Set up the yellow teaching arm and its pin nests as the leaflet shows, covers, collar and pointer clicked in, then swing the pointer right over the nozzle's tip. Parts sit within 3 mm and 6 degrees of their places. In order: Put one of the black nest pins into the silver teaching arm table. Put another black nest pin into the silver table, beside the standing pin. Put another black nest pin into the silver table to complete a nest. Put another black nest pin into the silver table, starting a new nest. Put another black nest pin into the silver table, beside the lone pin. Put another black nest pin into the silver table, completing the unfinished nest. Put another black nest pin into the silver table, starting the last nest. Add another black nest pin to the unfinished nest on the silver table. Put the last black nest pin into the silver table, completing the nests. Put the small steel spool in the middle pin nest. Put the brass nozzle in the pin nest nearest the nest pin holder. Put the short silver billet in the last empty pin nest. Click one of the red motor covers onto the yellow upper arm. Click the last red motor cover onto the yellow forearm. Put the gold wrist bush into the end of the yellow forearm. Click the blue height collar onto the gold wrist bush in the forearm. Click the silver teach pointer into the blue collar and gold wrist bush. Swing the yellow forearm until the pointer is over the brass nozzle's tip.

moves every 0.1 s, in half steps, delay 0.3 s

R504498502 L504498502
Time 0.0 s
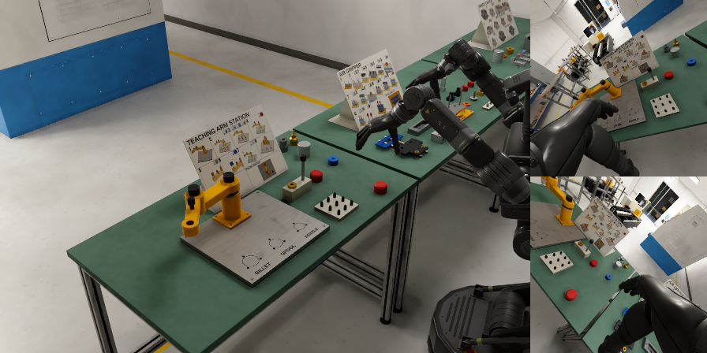C532 R637717712500600500411500545096t515488623i521606624m504606625r487607622l472604602e698704760 L580714624500600500589500455096t515512623i521394624m504394625r487393622l472396602e647699558

hold
Ri501500500r500489501l500498501
Ri502500500m501500500r500458494l502476507 L502496500
R502498500i502500500m502500500r502437467l506446496
Rm502500500r503450448l507440468
Rl505463455 L504498502
Rl501490465
Rl500500486
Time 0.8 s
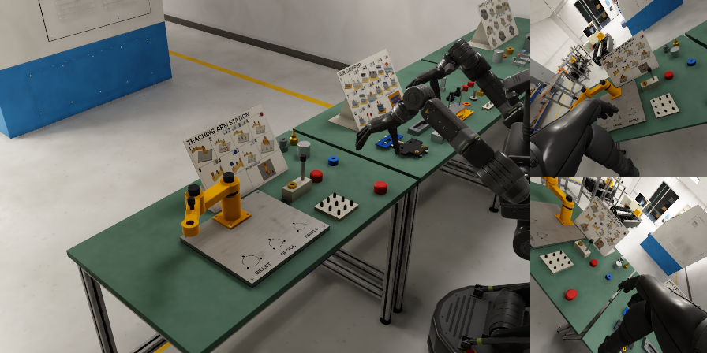C532 R637717712500600500411500545096t515488623i523605624m505606625r488561613l474576609e698704760 L579714623500600500589500455096t515512623i521394624m504394625r487393622l472396602e647699558

Rr500501495l500501494
R506492500 L504492500
R506480500500500502500e502488498 L506478500500500502500e510478500
R508464500e504472494 L508462498e516458500
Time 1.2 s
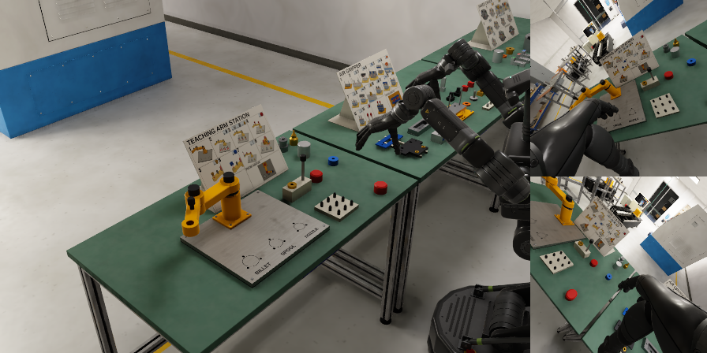C532 R637717712500600500411500545096t515488623i523606624m506606625r490539571l478539563e698704760 L580714624500600500589500455096t515512623i521394624m504394625r487393622l472396602e647699558

R508450498e508458492 L510446498e520440502
R508442500e508452488 L508440500e514438506
R504444500e508452488 L502442502e512438508
R500452502e508456492 L500450502e510444504
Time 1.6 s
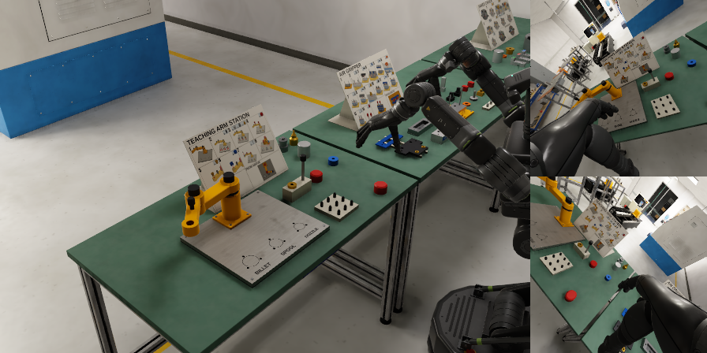C532 R637713712500600500411500545096t515488623i523606624m506606625r490540566l479539560e699701760 L580711623500600500589500455096t515512623i521394624m504394625r487393622l472396602e648696558

R500454502e508456492 L500454502e510446502
R500452502e508454494 L502452502e508446502
R502450502e510454494 L502450502e508446504
R502454504e508456496 L502454502e506448502
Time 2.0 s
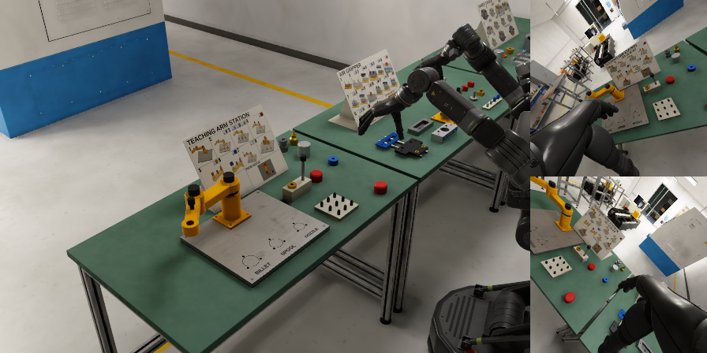C532 R638703712500600500411500545096t515488623i523606624m506606625r490540566l479539560e700692758 L581700623500600500589500455096t515512623i521394624m504394625r487393622l472396602e651683560

R502454504e508456496 L502454502e506448502
R500458502e506456496 L500456502e504450502
R500456502e506456496 L500456504e504450504
R500460502e504458496 L500458504500500500500e502452502
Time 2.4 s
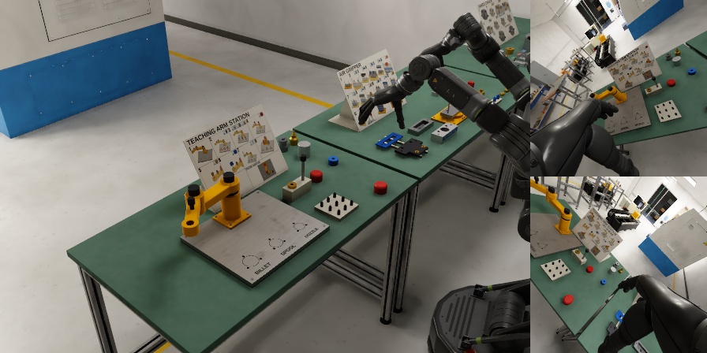C532 R638693712500600500411500545096t515488623i523606624m506606625r490540566l479539560e702683756 L580691623500600500589500455096t515512623i521394624m504394625r487393622l472396602e653673560

R502464504e504460500 L500464504e502454500
R502480504e502474502 L500476502e500468498
L502492502
L502500502
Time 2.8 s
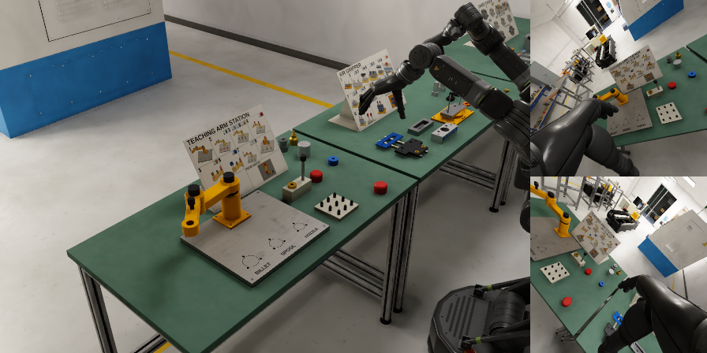C532 R637685712500600500411500545096t515488623i523606624m506606625r490540566l479539560e703674756 L580683623500600500589500455096t515512623i521394624m504394625r487393622l472396602e653663561

hold
R502494500500500500500
hold
R504496502
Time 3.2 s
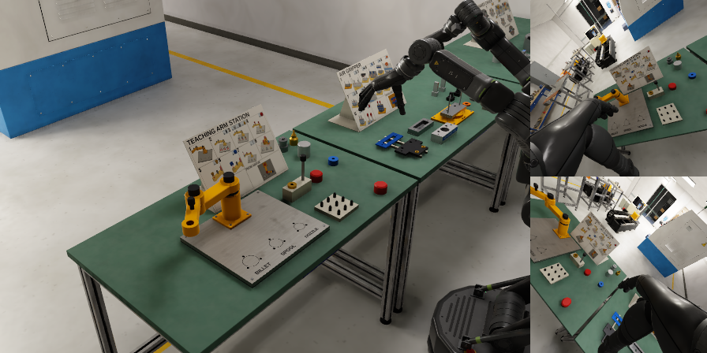C532 R637683712500600500411500545096t515488623i523606624m506606625r490540566l479539560e703671756 L580680624500600500589500455096t515512623i521394624m504394625r487393622l472396602e653659561

B500502500
B501506499
B503511499
B504516499
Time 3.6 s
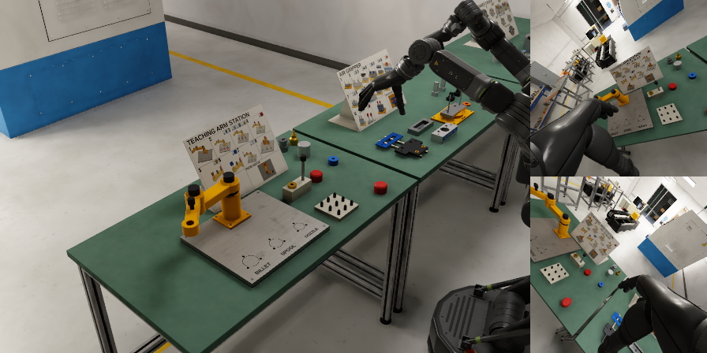C532 R637683712500600500411500545096t515488623i523606624m506606625r490540566l479539560e703671756 L579680623500600500589500455096t515512623i521394624m504394625r487393622l472396602e653659561

B505521498
B505526497
B506530497
B507535497
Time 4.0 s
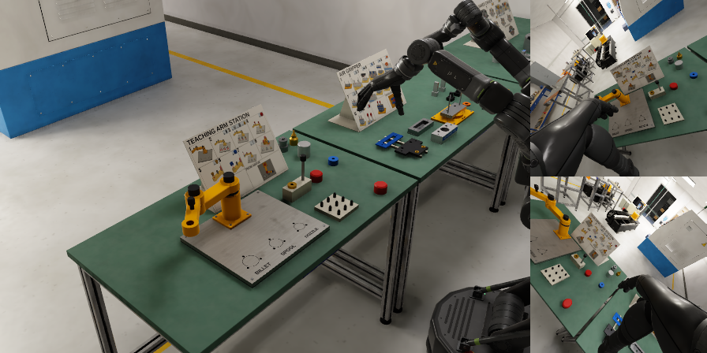C532 R635682710500600500411500546096t515488623i523606624m506606625r490540566l479539560e701671753 L578680621500600500589500455096t515512623i521394624m504394625r487393622l472396602e651659558

B509538497
B510542496
B510546496
B511551495
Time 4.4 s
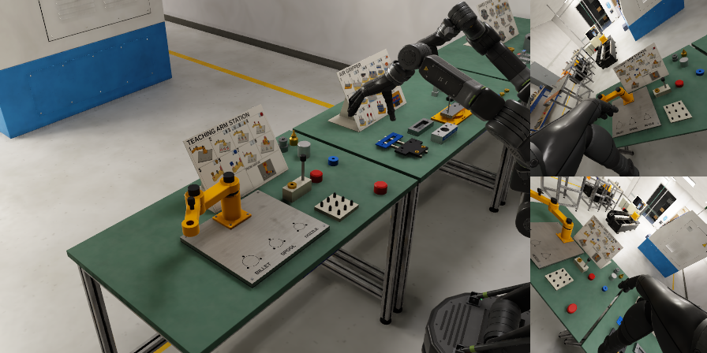C532 R628682701500600500411500546096t515488623i523606624m506606625r490540566l479539560e694671743 L569680613500600500589500454096t515512623i521394624m504394625r487393622l472396602e642659549

B511553495
B512556495
B513558495
B514561494
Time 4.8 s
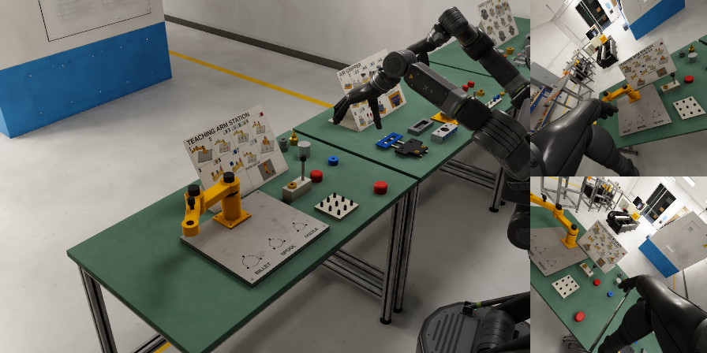C532 R616683687500600500412500547096t515488623i523606624m506606625r490540566l479539560e683671729 L556680600500600500588500453096t515512623i521394624m504394625r487393622l472396602e629659535

B513562494
B514564494
B515566494
B515567494
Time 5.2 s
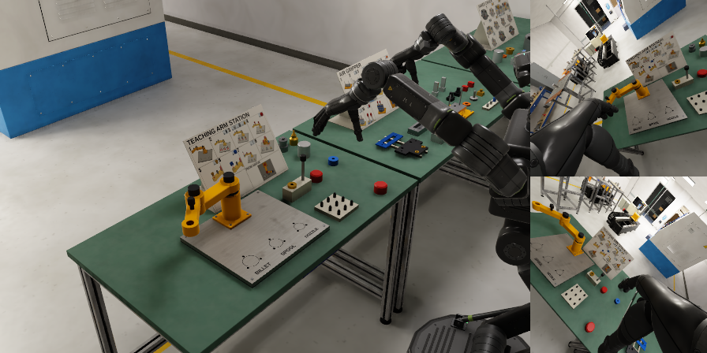C532 R601682669500600500413500549096t515488623i523606624m506606625r490540566l479539560e668671711 L540680583500600500587500452096t515512623i521394624m504394625r487393622l472396602e611659517

B515569494
B515569494
B515568494
B514566494
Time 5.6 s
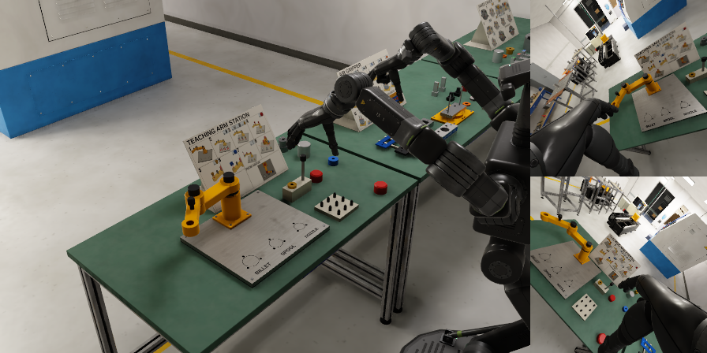C532 R583682650500600500414500550096t515488623i523606624m506606625r490540566l479539560e652671690 L521680565500600500587500450096t515512623i521394624m504394625r487393622l472396602e591659498

B515567494
B515566494
B514565494
B513562494
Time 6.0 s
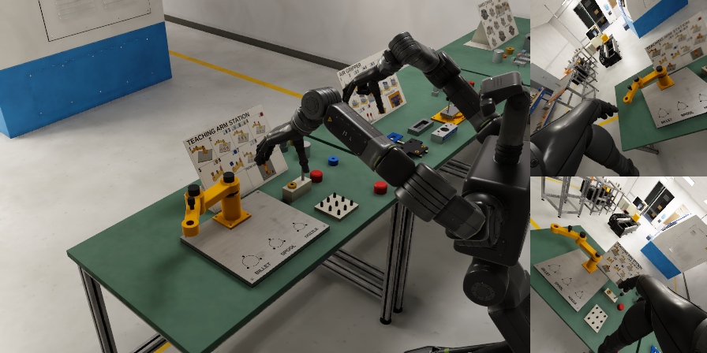C532 R564682630500600500414500552096t515488623i523606624m506606625r490540566l479539560e634671669 L500680546500600500586500449096t515512623i521394624m504394625r487393622l472396602e570659478

B513560494
B513557495
B512554495
B511552495
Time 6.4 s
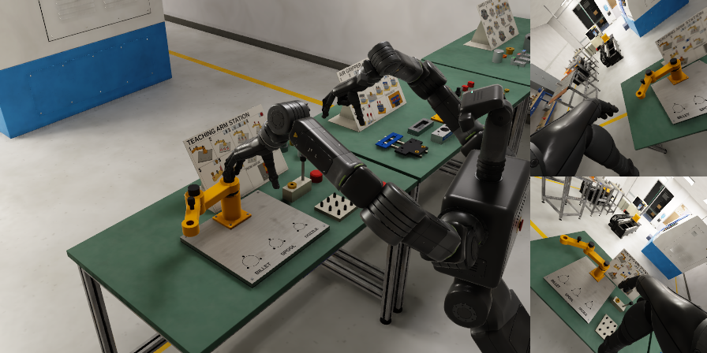C532 R547683612500600500415500553096t515488623i523606624m506606625r490540566l479539560e617671650 L481680529500600500585500447096t515512623i521394624m504394625r487393622l472396602e549659460

B510548495
B510545496
B509540496
B508537497
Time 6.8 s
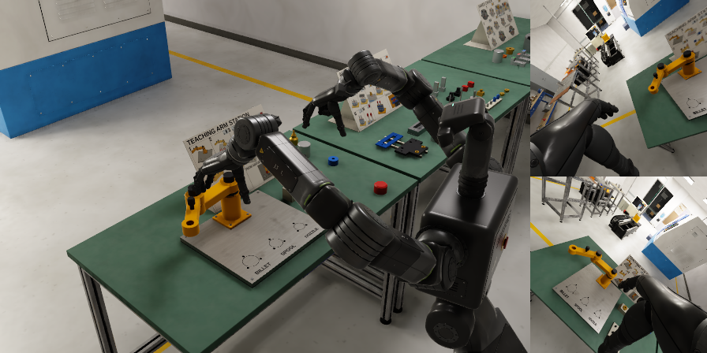C532 R531682597500600500416500555096t515488623i523606624m506606625r490540566l479539560e602671633 L465680515500600500584500446096t515512623i521394624m504394625r487393622l472396602e532659444

B507532497
B506528498
B505523498
B504518498
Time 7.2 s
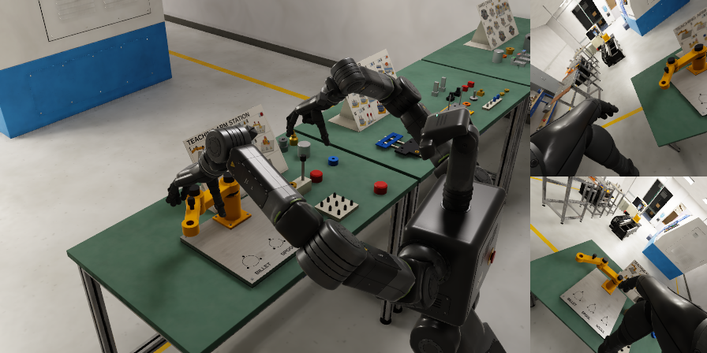C532 R519682585500600500417500555096t515488623i523606624m506606625r490540566l479539560e591671621 L452680504500600500583500445096t515512623i521394624m504394625r487393622l472396602e518659433

B503513498
B502509499
hold
hold
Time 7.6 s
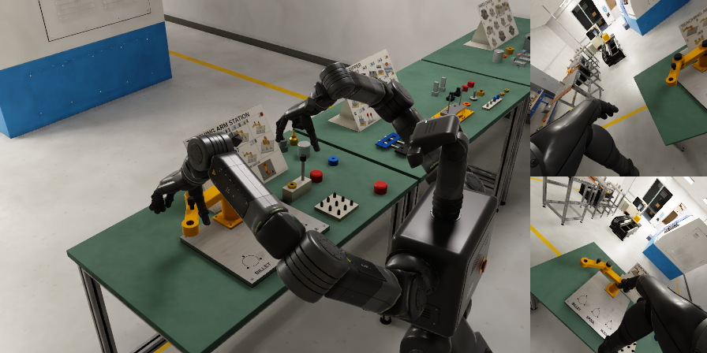C532 R512682578500600500417500556096t515488623i523606624m506606625r490540566l479539560e584671614 L444680497500600500583500444096t515512623i521394624m504394625r487393622l472396602e510659426

hold
hold
hold
hold
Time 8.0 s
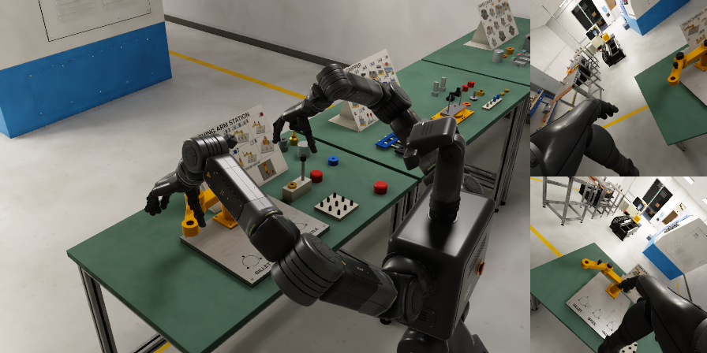C532 R511682577500600500417500556096t515488623i523606624m506606625r490540566l479539560e583671612 L443680496500600500583500444096t515512623i521394624m504394625r487393622l472396602e508659425

R510518514t500505501i500492501m500495500e524498514 L502518480
R521540534t500510501i500486501m500489500e550498529 L503538460
R533566553500502500500t500511501i500486500m500488500e567514545 L505560438
R539580563t500513500i501489500m500488500e565536553 L505568428
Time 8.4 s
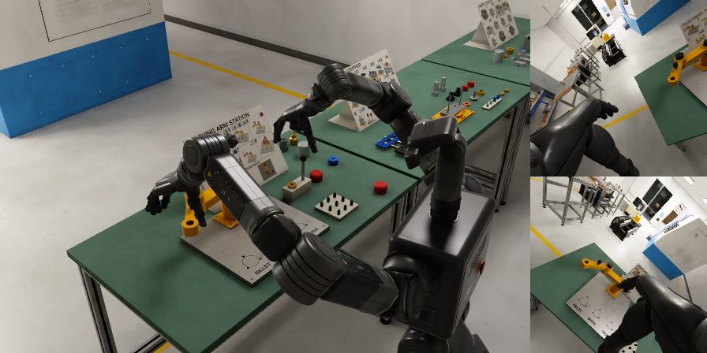C532 R511682577500600500417500556096t515488623i523606624m506606625r490540566l479539560e582671612 L443680496500600500583500444096t515512623i521394624m504394625r487393622l472396602e508659425

R543592569500504500500t500512500i501488500m500488500 L503578418
R541592571t500512500i500487500m500488500 L501578416
R539592569500504500500t500513500i500488500m500488500 L499578418
R539590571500504500500t500511500i500488500m500488500 L499576422
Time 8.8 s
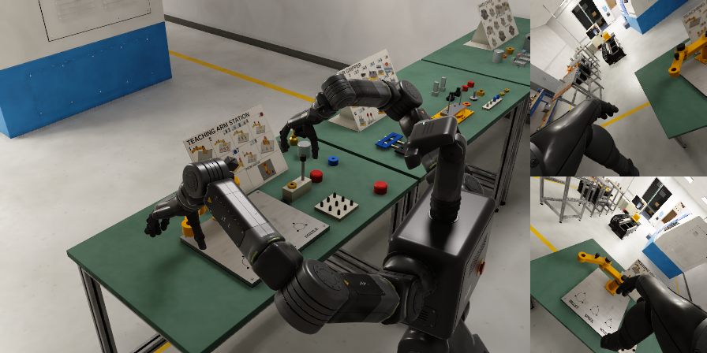C532 R516694586500600500418500557075t515501624i523589625m506593625r490540566l479539560e593673620 L443691486500600500583500444096t515512623i521394624m504394625r487393622l472396602e509668413

R541592571500506500500t500510500i500489500m500488500 L501564436498502500500
R541592571t500509500i500495500m500488500 L503548452
R541592571500506500500t500509500i500496500m500495500 L504526474
R541592573t500503500m500496500
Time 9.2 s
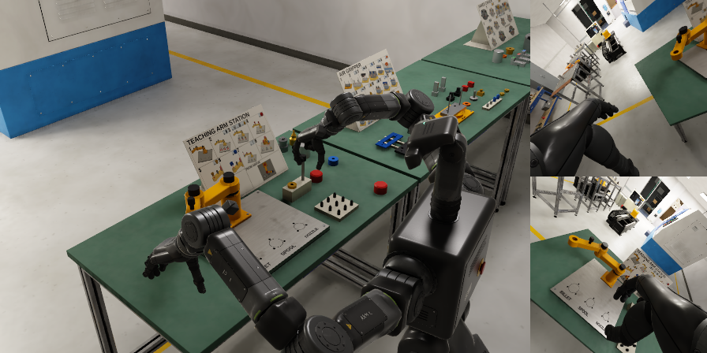C532 R523712599500600501419499559044t515516624i524573625m506577625r490540566l479539560e606686629 L442707469500600501583501444096t515512623i521394624m504394625r487393622l472396602e510687400

R539592571498506500500t500504500
R539594571500506500500t500503499i500498499m500497499
R539592569500506500500t501512497i499494499m500493498r500500497l500500498
R539592569500506500500t500501500i500501500m501500500r500500499l501500500
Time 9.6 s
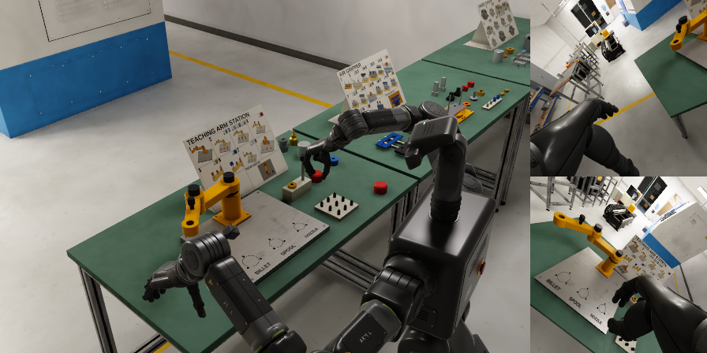C532 R531731613500600500421499562026t515526624i524566625m506567625r490540566l479539560e620698634 L443714462499600500582501443096t515512623i521394624m504394625r487393622l472396602e510699396

R539592569500506500500i500502501m500502501r500500501
R539592571500506500500l500500501
R539592571500506500500i500501500r500500501
R539592569
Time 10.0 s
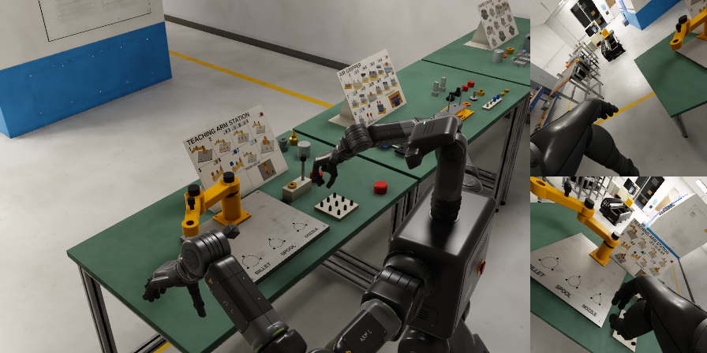C532 R539749627500600500424500565014t516533623i523562625m506562624r490540565l479539559e634708634 L443713462500600500582500443096t515512623i521394624m504394625r487393622l472396602e510699396

R539592569502504500500
R539592569502504500500
R537592569500504500500
R537588567
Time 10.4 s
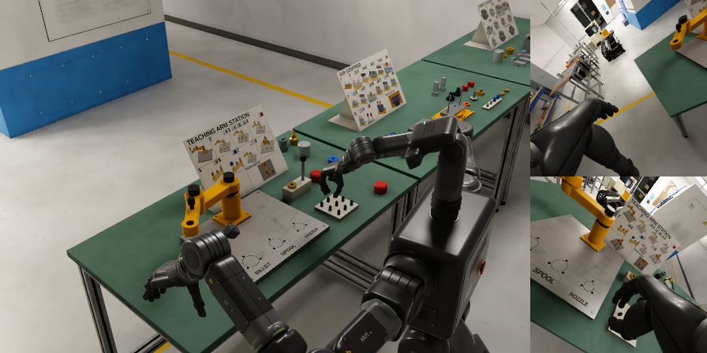C532 R546768640500600500426500567022t515529624i524565625m506565625r490540566l479539560e643714632 L443713462500600500582500443096t515512623i521394624m504394625r487393622l472396602e510699396

R531572556500502502500
R525554542
R512530524
R506514512
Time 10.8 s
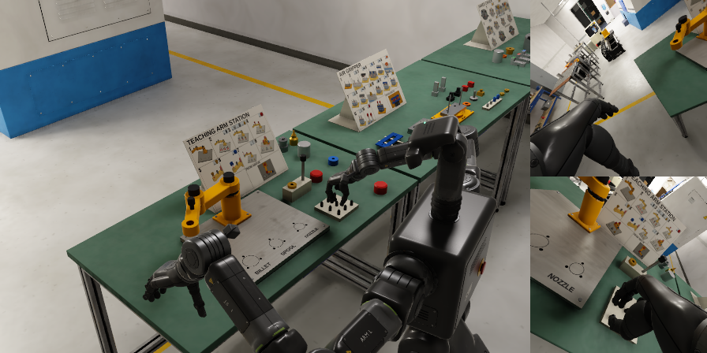C532 R554786654501600500428501569022t515529624i524565625m506565625r490540566l478539560e648717631 L443713462500600500582500443096t515512623i521394624m504394625r487393622l472396602e510699396

hold
R500500502
hold
hold
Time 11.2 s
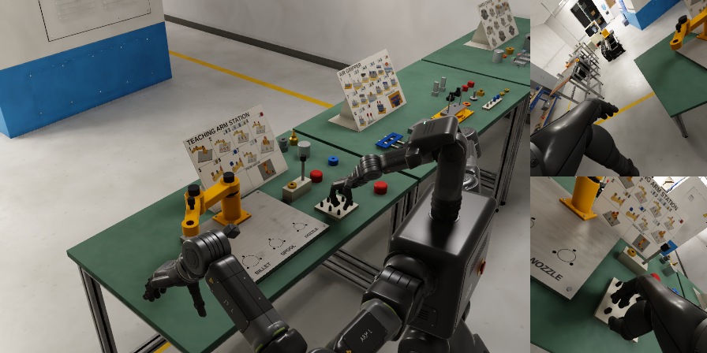C532 R557794660500600500428500569022t515529624i524565625m506565625r490540566l478539560e648718630 L443713462500600500582500443096t515512623i521394624m504394625r487393622l472396602e510699396

hold
R496500498
R494502498
R494506498
R496512500
R498520500
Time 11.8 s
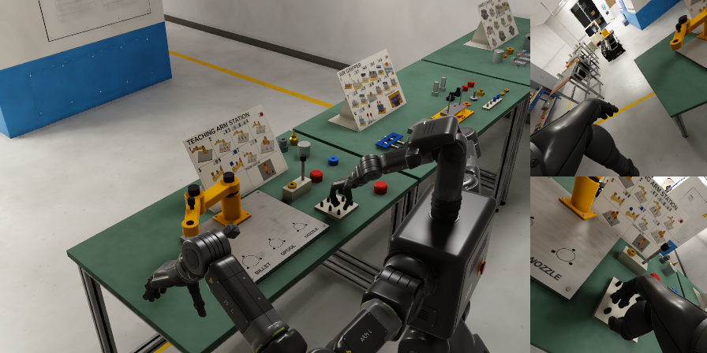C532 R557794660500600500428500569022t515529624i524565625m506565625r490540566l478539560e648719630 L443713462500600500582500443096t515512623i521394624m504394625r487393622l472396602e510699396

R498526500
R500522500
R500516500
hold
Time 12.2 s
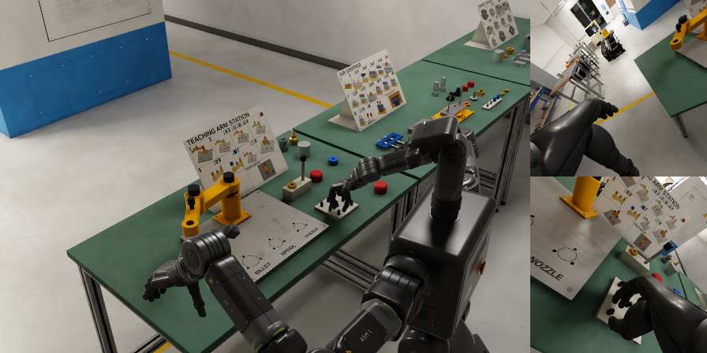C532 R556797660500600500428500569022t515529624i524565625m506565625r490540566l478539560e647719631 L443713462500600500582500443096t515512623i521394624m504394625r487393622l472396602e510699396

hold
hold
hold
hold
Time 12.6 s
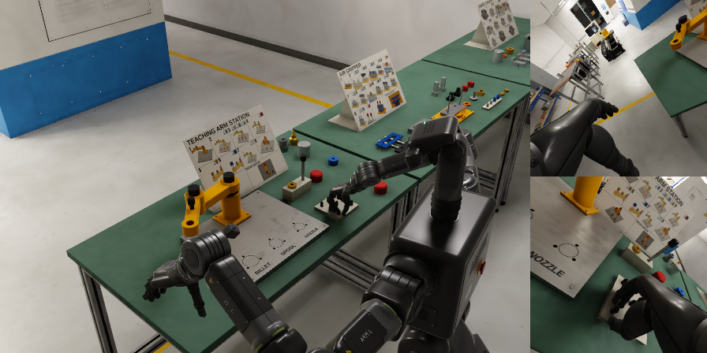C532 R556800660500600500428500569022t515529624i524565625m506565625r490540566l478539560e646720631 L443713462500600500582500443096t515512623i521394624m504394625r487393622l472396602e510699396

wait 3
Rt500505500i500496500m500495500
R500502502
Rt500505500i500495500m500494500
Rt500504500i500495500m500494500
Rt500504500i500495500m500494500
Rt500504500i500495500m500494500
Rt500502500i500495500m500494500
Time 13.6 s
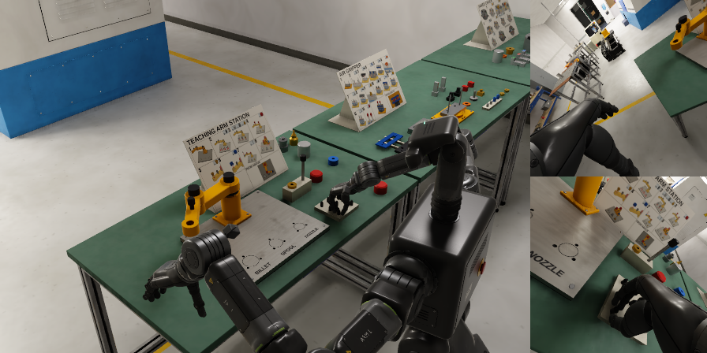C532 R556800660500600500428500569013t515533624i524561625m506560626r490540566l478539560e645721631 L443713462500600500582500443096t515512623i521394624m504394625r487393622l472396602e510699396

R500498500t500503498i499498499m500498498
R500494500t501510496i499497498m500497497r500500498l500500498
R500486500t501516494i498495497m500495496r500500497l501500497
R500476500i499493497m500494497r500500497
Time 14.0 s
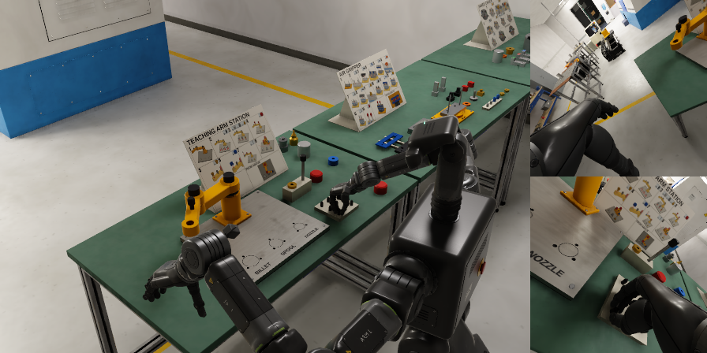C532 R556800660500600500428500569005t515535625i524557626m506554626r490540566l478539560e645721631 L443713462500600500582500443096t515512623i521394624m504394625r487393622l472396602e510699396

R498468498r500500497l501501497
R488458488i498492497r500500497e498484502
R470452474m499494497r500500497l500500498
R443458453i498492497r500500497l500500498
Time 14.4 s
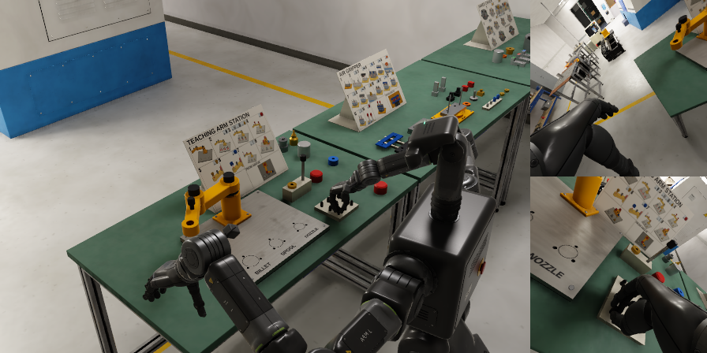C532 R556798660500600500428500569002t516538623i524557625m506554625r490540564l479539557e646720631 L443713462500600500582500443096t515512623i521394624m504394625r487393622l472396602e510699396

R421474435
R409490423m500495498r500501497l500501498
R403498420
R405502419
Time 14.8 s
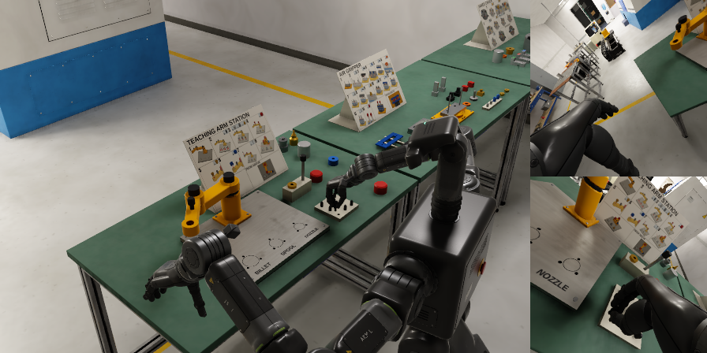C532 R551790655499600500428500569002t515538623i524557625m506553625r490540560l479540554e644718632 L443713462500600500582500443096t515512623i521394624m504394625r487393622l472396602e510699396

R405500421r499501499l500501498
R407502419e388512496
R407502421e390510490
R407502419i498491497r500501499e388510482
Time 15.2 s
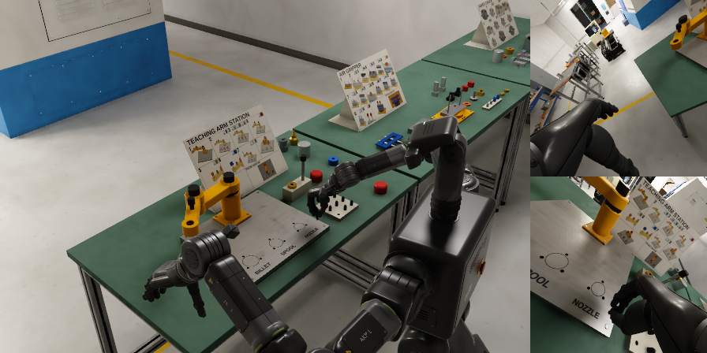C532 R532789640500600500428500569002t515538623i524557625m506553625r491541557l479541552e626721635 L443713462500600500582500443096t515512623i521394624m504394625r487393622l472396602e510699396

R407502419
R409500421
R407500419
R409502421
